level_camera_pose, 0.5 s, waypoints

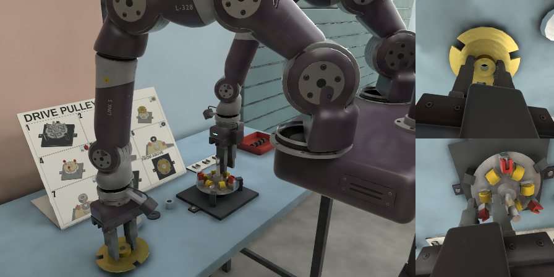R 53 417 862, 0 100 0, -68 0 -73, 25. L -182 476 580, 1 100 0, 68 -1 73, 34. Base. Camera 1344, 0 36 93, 100 0 0
R513604465500600500432500427025 L455619395501600500568499573034 B500500500

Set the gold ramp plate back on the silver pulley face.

R518588470499600500409499458025 L471605410501600500568500574000
